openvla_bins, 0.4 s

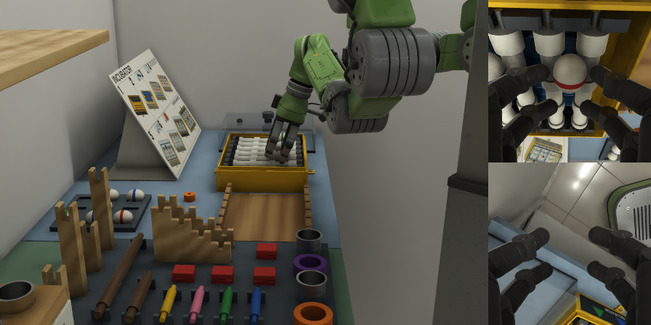R 322 -197 1612, 2 94 34, 51 29 -81, 34, tips 18 -25 147, 18 25 147, -18 25 147, -18 -25 146. L 77 -25 1349, -31 88 36, -8 35 -93, 35, tips 19 25 147, 18 -26 146, -18 -19 146, -18 18 145. Base. Camera 1363, -2 -94 -34

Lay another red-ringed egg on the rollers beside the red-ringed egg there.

128 128 128 128 128 128 69 128 128 128 128 128 128 128 128 128 128 128 128 128 126 127 128 128 128 72 128 128 128 128 129 129 128 124 128 128 131 129 128 128 128
